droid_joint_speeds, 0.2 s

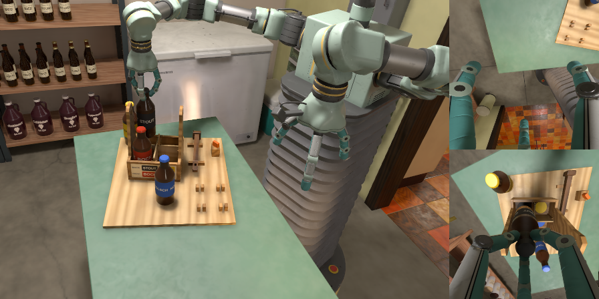R joints 102 49 -98 76 -120 113 60, 565 -372 282, 0 0 -100, -33 94 0, 21, tips 0 -16 146, 17 10 145, -17 10 145. L joints 121 36 -106 79 -107 120 -86, 545 244 411, -1 0 -100, 7 -100 0, 142, tips 0 82 147, 71 -41 147, -71 -41 147. Torso joints 486. Base. Camera 1089 536 860, -57 -56 -61, -75 66 8

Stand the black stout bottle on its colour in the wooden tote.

[-0.12, 0.01, 0.03, 0.00, 0.00, -0.11, 0.05, 0.96, 0.000, 0.000, 0.000, 0.000, 0.000, 0.000, 0.000, 0.000, 0.000, 0.00, 0.00, 0.00, 0.00, 0.00, 0.00, 0.00, 0.00, 0.000, 0.000, 0.000, 0.000, 0.000, 0.000, 0.000, 0.000, 0.000, 0.000, 0.000, 0.000, 0.00]
